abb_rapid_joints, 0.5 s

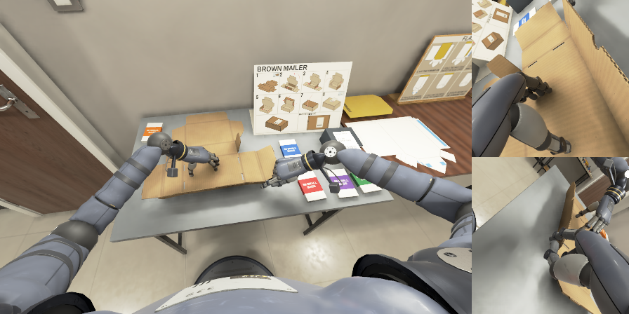R joints 31 61 -56 105 102 -49 -78, 421 -200 30, 16 15 -97, -7 99 14, 0, tips 33 78 95, 29 110 121, 5 40 64, -10 38 59, -22 37 54. L joints 33 27 -42 89 65 -70 -44, 509 83 16, 1 0 -100, -21 98 0, 85, tips 16 2 125, 21 -96 126, 4 -100 124, -12 -100 122, -27 -98 105. Torso joints 726. Base. Head -6 54. Camera 118 -7 629, 59 -6 -81, -11 -99 0
T_ROB_R: MoveAbsJ [31.2,61.4,-56.3,104.9,102.1,-48.9,-77.9], vmax, fine, tool0;
T_ROB_R: g_MoveTo 0.0;
T_ROB_R: Set_thumb [32.7,78.4,94.7];
T_ROB_R: Set_index [28.9,110.2,120.8];
T_ROB_R: Set_middle [5.4,39.9,63.7];
T_ROB_R: Set_ring [-9.6,37.7,59.0];
T_ROB_R: Set_little [-22.2,37.1,54.3];
T_ROB_L: MoveAbsJ [32.8,26.6,-41.7,88.9,65.1,-70.1,-44.4], vmax, fine, tool0;
T_ROB_L: g_MoveTo 85.3;
T_ROB_L: Set_thumb [15.5,1.9,125.2];
T_ROB_L: Set_index [21.0,-96.5,126.0];
T_ROB_L: Set_middle [4.2,-100.4,124.4];
T_ROB_L: Set_ring [-12.5,-100.0,121.6];
T_ROB_L: Set_little [-27.4,-98.3,105.5];
Set_torso [726.4];
Set_base [0.0,0.0,0.0];
Set_head [-6.1,53.9];

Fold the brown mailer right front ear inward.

T_ROB_R: MoveAbsJ [36.7,53.2,-55.4,93.6,103.3,-55.1,-80.2], vmax, fine, tool0;
T_ROB_R: Set_thumb [32.5,78.5,94.7];
T_ROB_R: Set_index [29.1,109.1,121.8];
T_ROB_R: Set_middle [5.4,39.9,63.6];
T_ROB_R: Set_ring [-9.6,37.7,58.9];
T_ROB_R: Set_little [-22.1,37.1,54.2];
T_ROB_L: MoveAbsJ [33.0,25.7,-43.1,86.8,63.5,-70.5,-44.2], vmax, fine, tool0;
T_ROB_L: g_MoveTo 82.9;
T_ROB_L: Set_thumb [15.2,-2.4,125.6];
T_ROB_L: Set_index [20.9,-95.2,126.3];
T_ROB_L: Set_middle [3.6,-99.9,125.8];
T_ROB_L: Set_ring [-12.5,-99.8,121.6];
T_ROB_L: Set_little [-27.6,-99.9,105.2];
Set_torso [725.0];
Set_head [-5.9,53.9];
